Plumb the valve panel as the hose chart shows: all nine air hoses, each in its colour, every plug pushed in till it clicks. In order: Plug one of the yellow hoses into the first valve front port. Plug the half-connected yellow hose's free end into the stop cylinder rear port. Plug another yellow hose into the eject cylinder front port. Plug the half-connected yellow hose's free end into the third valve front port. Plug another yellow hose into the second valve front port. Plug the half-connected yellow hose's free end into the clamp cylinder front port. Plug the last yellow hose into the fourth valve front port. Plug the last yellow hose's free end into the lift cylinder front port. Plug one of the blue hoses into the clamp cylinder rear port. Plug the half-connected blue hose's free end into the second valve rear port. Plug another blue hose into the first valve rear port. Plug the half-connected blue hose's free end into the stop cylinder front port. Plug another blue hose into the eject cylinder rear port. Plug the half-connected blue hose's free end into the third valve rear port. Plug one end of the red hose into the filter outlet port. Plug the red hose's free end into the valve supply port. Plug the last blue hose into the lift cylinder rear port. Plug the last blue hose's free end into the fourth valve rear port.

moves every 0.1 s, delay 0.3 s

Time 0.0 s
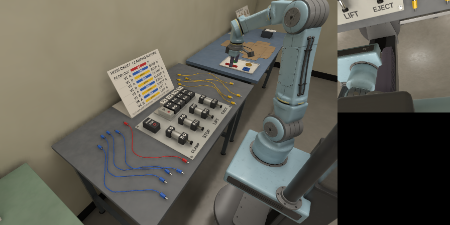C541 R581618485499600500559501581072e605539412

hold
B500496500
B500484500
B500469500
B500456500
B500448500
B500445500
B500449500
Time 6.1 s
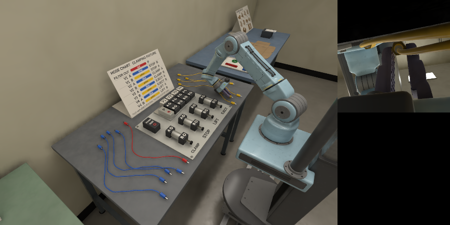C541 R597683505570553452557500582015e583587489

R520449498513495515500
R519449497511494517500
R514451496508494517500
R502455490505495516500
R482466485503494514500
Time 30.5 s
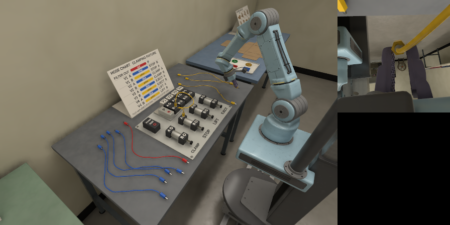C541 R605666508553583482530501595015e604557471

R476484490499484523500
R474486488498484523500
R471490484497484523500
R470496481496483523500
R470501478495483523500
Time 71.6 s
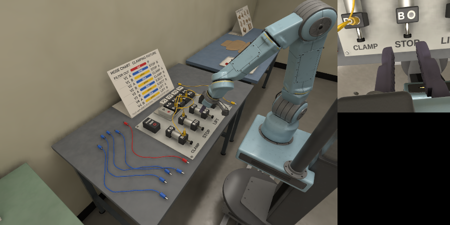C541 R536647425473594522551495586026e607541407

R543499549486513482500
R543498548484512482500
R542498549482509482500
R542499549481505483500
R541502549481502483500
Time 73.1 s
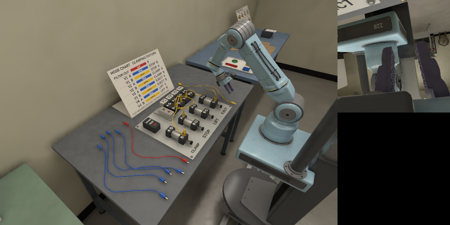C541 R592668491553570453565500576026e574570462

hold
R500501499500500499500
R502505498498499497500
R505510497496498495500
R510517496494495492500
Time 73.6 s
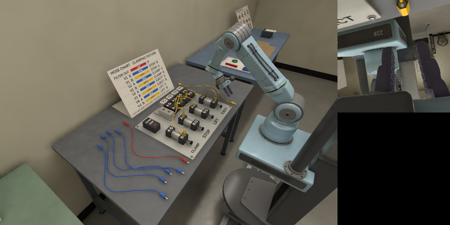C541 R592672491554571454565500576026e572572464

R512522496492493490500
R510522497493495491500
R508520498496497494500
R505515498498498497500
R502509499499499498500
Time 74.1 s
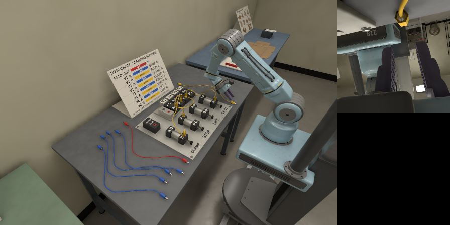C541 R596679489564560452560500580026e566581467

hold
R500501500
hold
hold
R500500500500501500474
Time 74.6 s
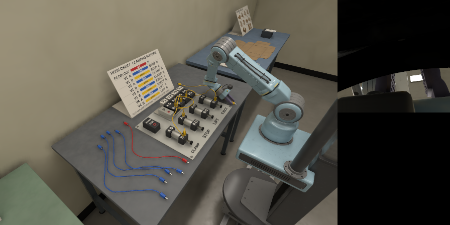C541 R598686488570553452557499582026e563589470

hold
hold
hold
hold
hold
hold
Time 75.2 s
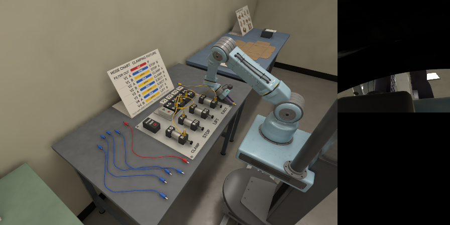C541 R598686488569553451558499581015e563589470

hold
R500496500
R500491500
R500482500
R500472500
R501461501
R502452502500501500500e517466484
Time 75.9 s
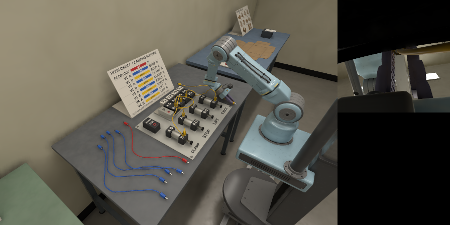C541 R598685488569553451558499581015e563588469

R503445504501504501500e522464484
R504440508501506501500
R507442514503508501500
R509444519504511503500
R512446524506513505500
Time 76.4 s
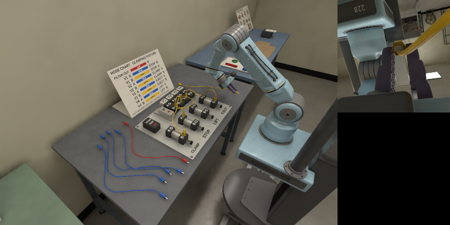C541 R598662489567555450560499580015e572571462

R514448529509513507500
R514449530512511509500
R513449530514510512500
R512447529516508514500
R510447529518506515500
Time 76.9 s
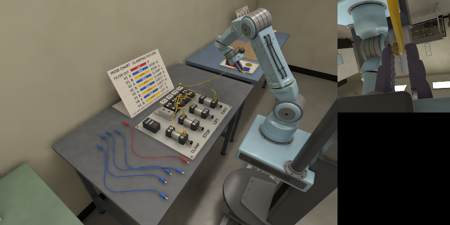C541 R604631501552565445575497566015e590556459

R507453526518504515500
R503462523517504514500e518491490
R497478517514504512500
R489496509511505510500
R479516501509505509500
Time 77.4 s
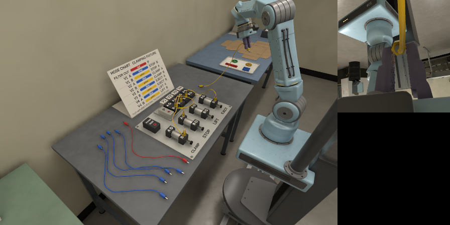C541 R609603516525589463584499555015e607547455

R469530493508505508500
R461536488508505507500
R455538486510505507500
R451536486512505506500
R447534487514506505500
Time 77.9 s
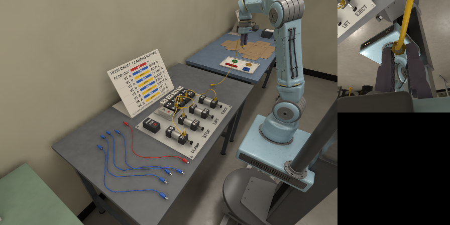C541 R603602520507598480587504548015e610544449

R445532489515506504500
R444530490516506504500e477504483
R444529490516506503500
R445529490516505503500
R446532491517505503500
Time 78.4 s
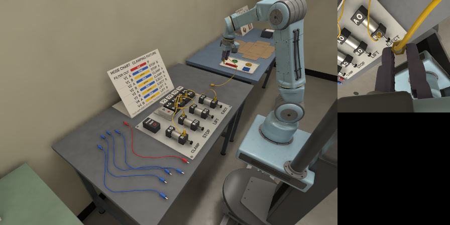C541 R574624513494600504592504539015e605543440

R449534491516505502500
R454538491515504501500
R461541493514503501500
R471542495511502501500
R480540497508502501500
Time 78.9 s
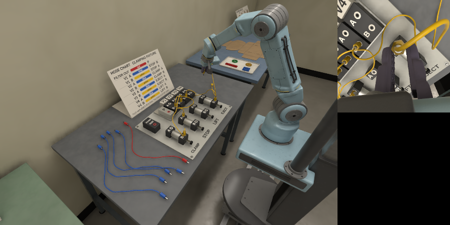C541 R545641507491594533596499530015e585550430

R489534499506502501500
R494527499504501500500
R498517500
R500510500
R501504500
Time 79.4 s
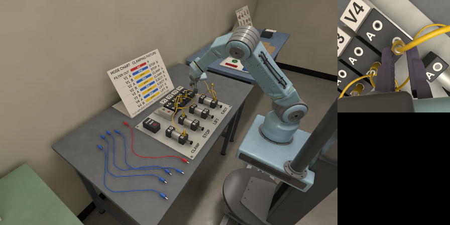C541 R531660505491586550597496524015e564565423

hold
hold
hold
hold
hold
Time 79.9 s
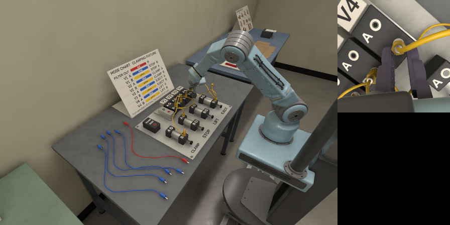C541 R530667505491585552597495524015e561569424

hold
hold
hold
R500502500501499500500
R500505500501499501500
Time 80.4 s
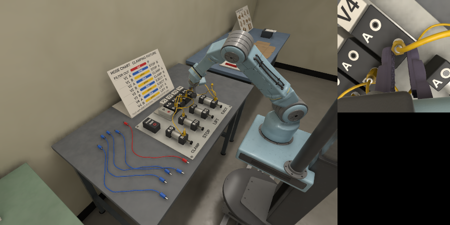C541 R530667505492585552597495524015e561569424

R500508499
R500508499
R500507500
R500505500
R500504500
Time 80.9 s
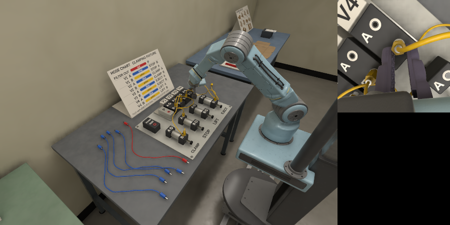C541 R530669505490585553597496525015e561569424

hold
hold
hold
R501507500
R501511500
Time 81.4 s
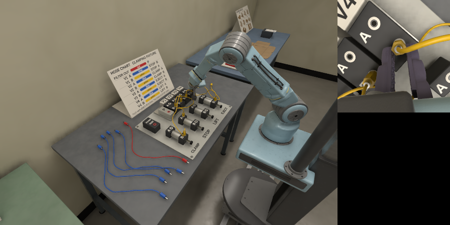C541 R530671505490584553597496525015e560570425

R500513500
R500515500
hold
hold
R501505500
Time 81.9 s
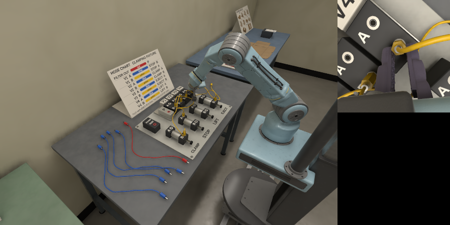C541 R530673505490584554597496525015e559571425

R501502500
R501501500
hold
hold
R499501499499500499511
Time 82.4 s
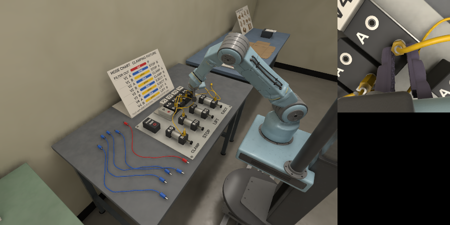C541 R530674505490584553597496525015e559572426

R498500499
R498500500
hold
hold
hold
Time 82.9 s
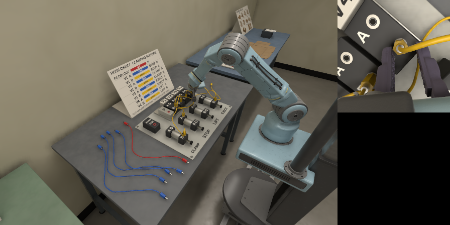C541 R529674504490585552597496525026e559571426

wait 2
R500494497
R501486493
R502472486
R503459483499501500500
R506451491497503500500
R511450505493505499500
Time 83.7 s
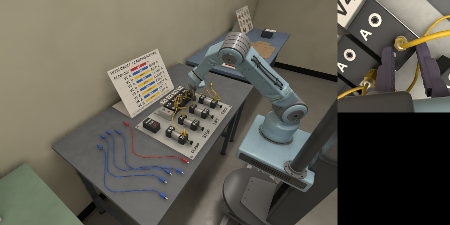C541 R529671503490585552597496525026e560570424

R520462523487510498500
R528478537482514498500e510494542
R530494543479515499500e500506551
R529505541478515499500
R528512539478515499500
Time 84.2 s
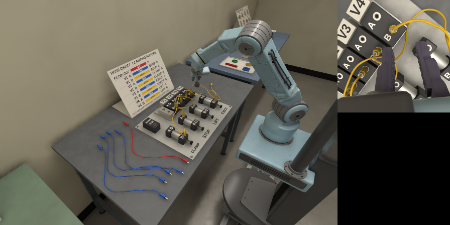C541 R535647502495590543598497517026e572558420

R527516539477515500500
R526518537476516501500
R526520537476516502500
R525519535477516505500
R525517535477517507500
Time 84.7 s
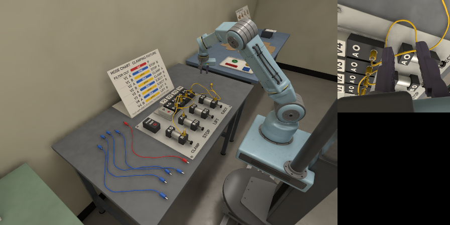C541 R550650524504600503599496490026e571566451

R525515535478518509500
R525512534480519512500
R523510532482519514500
R521510531483518514500
R515510523487515512500
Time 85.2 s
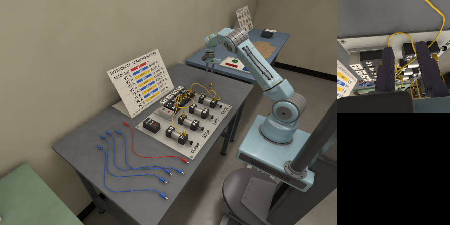C541 R564659544489592461592495461026e582585487

R510509514492511509500
R504505506496506505500
hold
hold
hold
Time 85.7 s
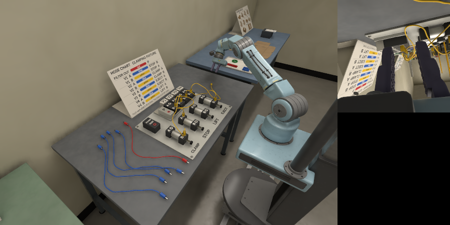C541 R574664558456573447577500436026e601602507

R500497499500496500500
R501494497501490499500
R502493494502483498500
R504494491503476498500
R505496490504473498500
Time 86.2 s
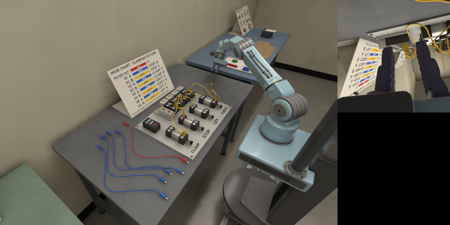C541 R574664558455571446577500437026e602603508

R505498490504472498500
R505499489504471498500
R505500490504471499500
R505499490503471499500
R505499491502471499500
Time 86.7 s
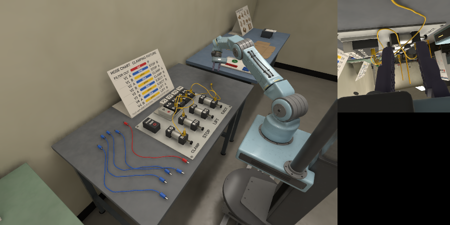C541 R576661554484576437597500475026e601604508

R504500491501470500500e483490488
R504500492501471500500
R504499493500471499500
R504500494499471499500
R503500495498471499500
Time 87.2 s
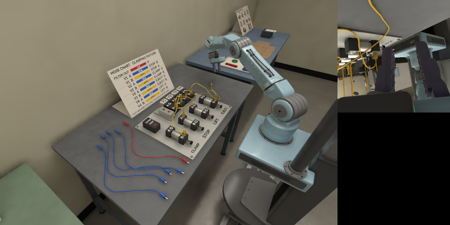C541 R579661548519579442595500530026e594599503

R502500495498471498500
R502499496498471497500
R502499496498471496500
R502500497499471496500
R502500497499471497500
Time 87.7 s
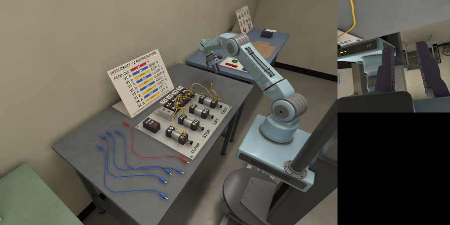C541 R581661546545578457570500572026e587592496

R501500497499471497500
R500501498500472497500
R499502498500471497500
R499502498500471498500
R499502498500471498500
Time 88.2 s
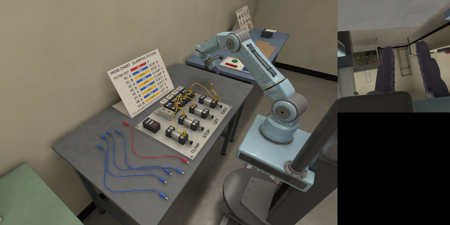C541 R582661543567573489516500599026e583583487

R498502499501471498500
R497503499501471499500
R497503498500471499500
R497503498500471499500
R496504499500471500500
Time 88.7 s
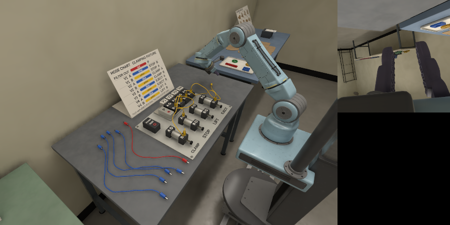C541 R582663543566570527462500593026e583573477

R495505499500471500500e509487490
R495507498501472500500e508490492
R496511498500474500500
R496515498499477500500
R497515499498483501500
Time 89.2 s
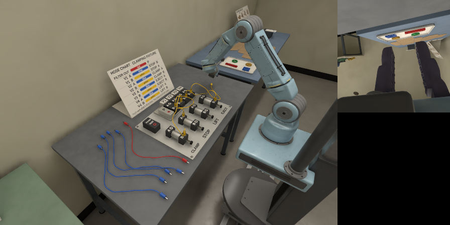C541 R579665542542569558419500558026e586565470

R498513498498490501500
R499507499
R500503500500499500500
hold
hold
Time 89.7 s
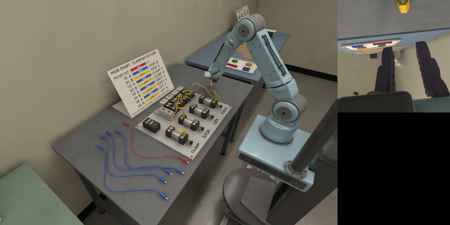C541 R578671541518571568403500525026e588564470

R500504503503500499500
R500510507507500498500
R499518511511500498500
R499522513513500497500
R499522511511500498500
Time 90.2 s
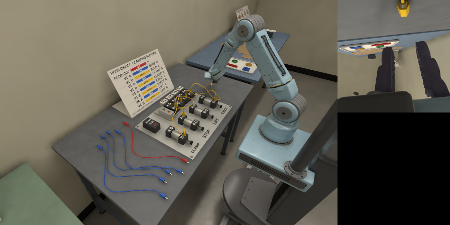C541 R578672541518570569403500525026e587565471

R499519507507500499500
R500513504504500499500
R500509502502500499500
hold
R500501500
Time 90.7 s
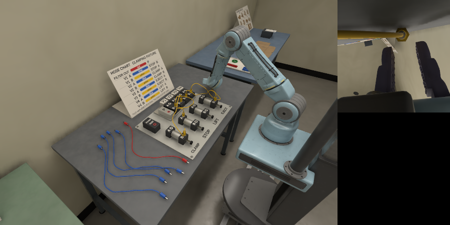C541 R577683547520555581403500525026e577579478

hold
hold
R500500500500500500474
hold
hold
hold
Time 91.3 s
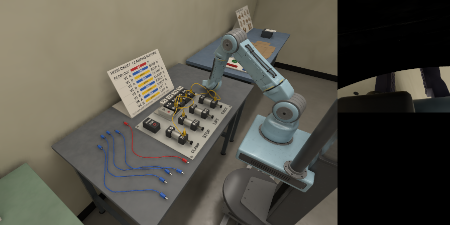C541 R577686547521553582403500525026e576582478

hold
hold
hold
hold
R500493500
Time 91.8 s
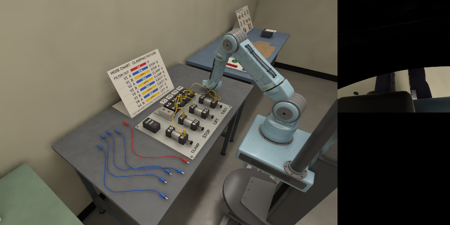C541 R577686547521553582403500525014e576582478

R500484500499501500500
R500469498497502501500
R499458496496504501500
R497456492497508500500
R494459488497512499500
R492464482498516497500
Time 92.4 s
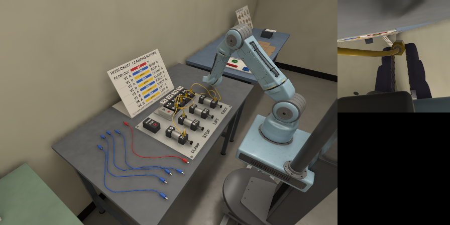C541 R577676547522555580404500527014e579575475

R490467477498520497500
R487473471498524496500
R486476466497527495500
R484479463497529495500e486506492
R483480461497530497500
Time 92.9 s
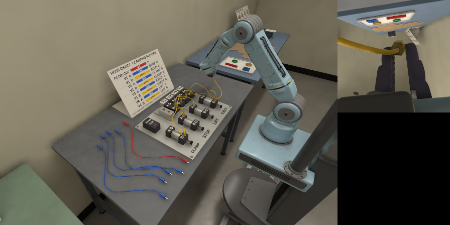C541 R573656538545558568415504552014e582563462

R483482458496530499500
R483483454495530501500
R483485452496530504500
R483487449497530508500
R484490447499528511500
